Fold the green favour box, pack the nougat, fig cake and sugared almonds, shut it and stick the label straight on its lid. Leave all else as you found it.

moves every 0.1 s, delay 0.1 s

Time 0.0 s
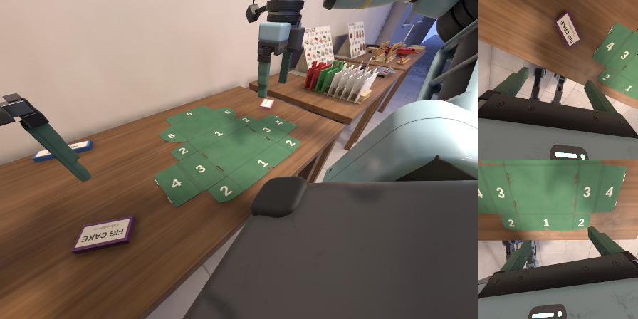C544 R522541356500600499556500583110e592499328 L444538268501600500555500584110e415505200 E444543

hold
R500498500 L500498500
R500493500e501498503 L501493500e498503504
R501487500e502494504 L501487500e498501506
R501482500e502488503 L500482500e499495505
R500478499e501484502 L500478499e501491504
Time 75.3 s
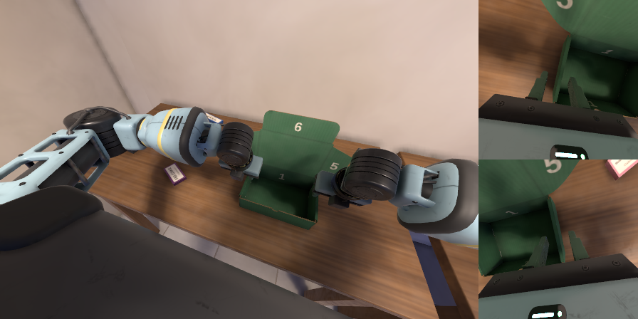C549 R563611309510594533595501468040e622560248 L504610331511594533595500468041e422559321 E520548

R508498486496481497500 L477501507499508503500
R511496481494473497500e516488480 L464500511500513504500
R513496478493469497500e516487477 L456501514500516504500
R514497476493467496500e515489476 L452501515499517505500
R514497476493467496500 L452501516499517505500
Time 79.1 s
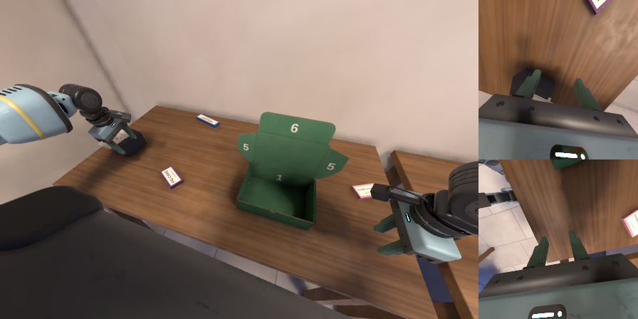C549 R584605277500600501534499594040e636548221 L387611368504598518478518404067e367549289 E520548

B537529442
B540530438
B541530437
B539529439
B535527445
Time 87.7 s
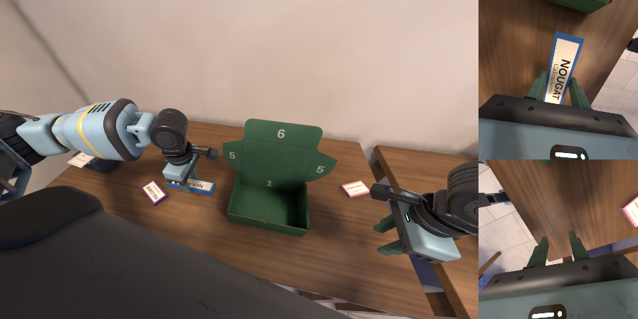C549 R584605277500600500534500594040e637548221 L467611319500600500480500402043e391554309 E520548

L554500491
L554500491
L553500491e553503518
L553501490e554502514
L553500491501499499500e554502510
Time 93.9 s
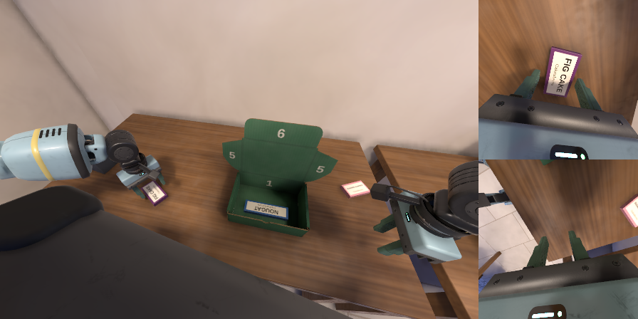C549 R584605277500600500534500594040e637548221 L419634329500600500433500425069e365552281 E520548

L500509500
hold
hold
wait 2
L500500500500500500496
hold
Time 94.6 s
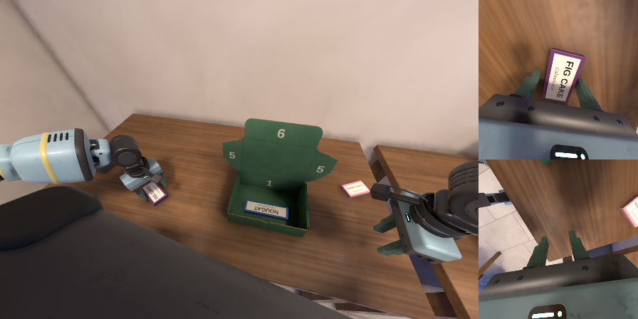C549 R584605277500600500534500594040e637548221 L419636329500600500433500425068e365553282 E520548

L500500500500500500496
hold
L500500500500500500496
hold
L500500500500500500496
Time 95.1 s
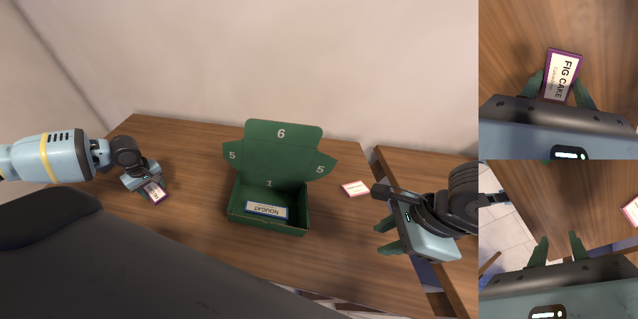C549 R584605277500600500534500594040e637548221 L419636329500600500433500425058e365553282 E520548

hold
L500500500500500500496
hold
L500498500500500500496
L500487500
L500474500500499500500
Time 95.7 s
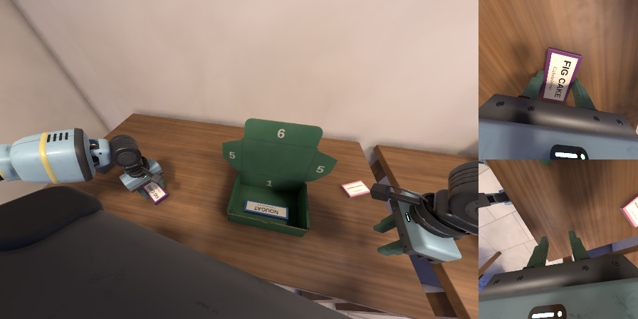C549 R584605277500600500534500594040e637548220 L419634329500600500433500425054e365552281 E520548

L500460500500496500500
L502452500500494500500
L513452498500492501500
L525460494500492501500e506496512
L539476491500492500500e514499523
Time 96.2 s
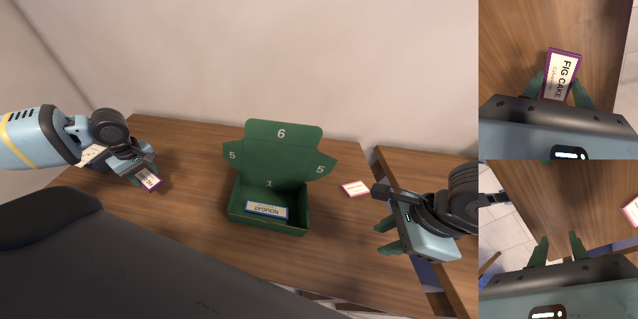C549 R584605277500600500534500594040e637548221 L425611328500600500443500418054e365548281 E520548

L548492490500493500500e519502531
L552500488499494500500
L553501488500494500500
L553501488500494500500
L552501488500494499500
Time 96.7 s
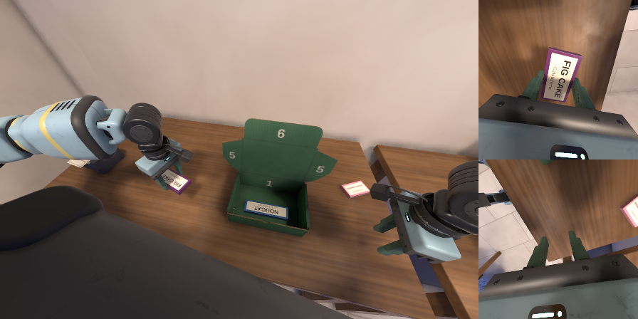C549 R584605277500600500534500594040e637548221 L453609322499600500453500412054e379551300 E520548

L552501489500493499500e541506533
L552501489500493500500e546504532
L552500488500494500500e549505529
L553501488500494499500e551506525
L553500488501494499500
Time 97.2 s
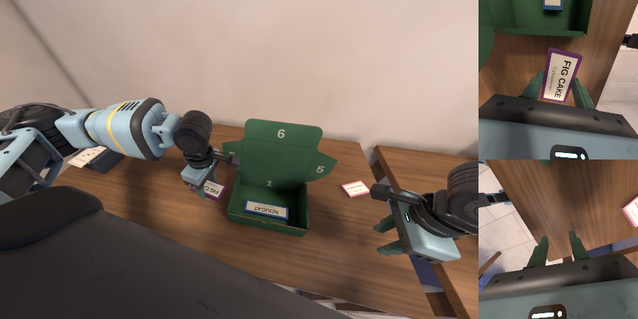C549 R584605277500600500534500594040e637548221 L482610315500600500464499407054e405554316 E520548

L552500489501494500500
L552500489500493500500
L553501488500493499500
L552501488500494499500e553502504
L549501489500495500500e550500501
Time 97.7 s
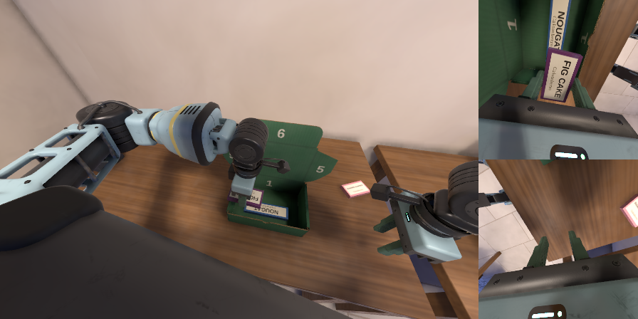C549 R584605277500600500534500594040e637548221 L511610309500600500476500403054e435557323 E520548

L538500492500496500500e538500499
L525500494500497499500
L511499497
hold
L500500500500500500500
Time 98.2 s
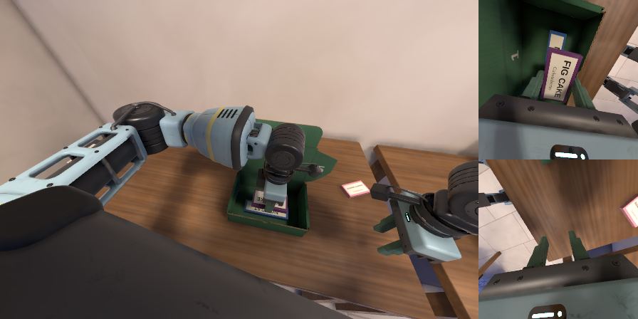C549 R584605277500600500534500594040e637548221 L522610307500600500480500402054e447557322 E520548

hold
L500501501
L501507506
L502515510
L502527510500499500500
